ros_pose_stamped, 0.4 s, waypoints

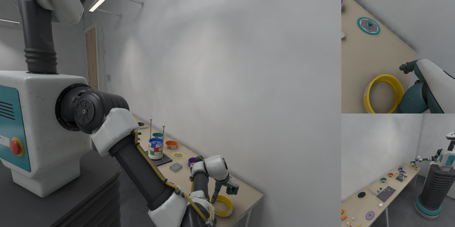R 397 -488 72, 0 0 -100, 87 -50 0, 96, tips 15 -19 120, 22 112 122, 4 113 125, -10 40 66, -21 39 59. Base. Camera -280 -484 609, 89 37 -26, 40 -92 7
pose: {position: {x: 0.3974, y: -0.4879, z: 0.0718}, orientation: {x: 0.865, y: 0.501, z: -0.002, w: 0.001}}
gripper: {position: 0.0960}
thumb: {thumb_x: 0.0152, thumb_y: -0.0186, thumb_z: 0.1205}
index: {index_x: 0.0215, index_y: 0.1116, index_z: 0.1218}
middle: {middle_x: 0.0040, middle_y: 0.1131, middle_z: 0.1246}
ring: {ring_x: -0.0099, ring_y: 0.0400, ring_z: 0.0659}
little: {little_x: -0.0214, little_y: 0.0394, little_z: 0.0591}
base: {forward: 0.0000, left: 0.0000, turn_left: 0.000}

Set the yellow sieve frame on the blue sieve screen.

pose: {position: {x: 0.3979, y: -0.4879, z: 0.0682}, orientation: {x: 0.865, y: 0.501, z: -0.002, w: 0.001}}
thumb: {thumb_x: 0.0151, thumb_y: -0.0191, thumb_z: 0.1210}
index: {index_x: 0.0216, index_y: 0.1136, index_z: 0.1210}
middle: {middle_x: 0.0039, middle_y: 0.1133, middle_z: 0.1246}
ring: {ring_x: -0.0099, ring_y: 0.0400, ring_z: 0.0661}
little: {little_x: -0.0207, little_y: 0.0396, little_z: 0.0594}
base: {forward: 0.0001, left: 0.0002, turn_left: 0.000}
